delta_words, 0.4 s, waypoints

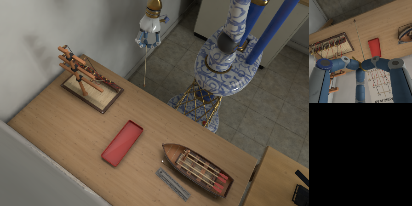R 2 756 690, -15 95 -26, 15 -24 -96, 7, tips 0 -12 132, 10 5 132, -10 5 132. Base. Camera 1152, 5 88 47, 100 -6 0

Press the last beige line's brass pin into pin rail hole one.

R right 0 close 7t500501501i493499496m506499496 B499500500
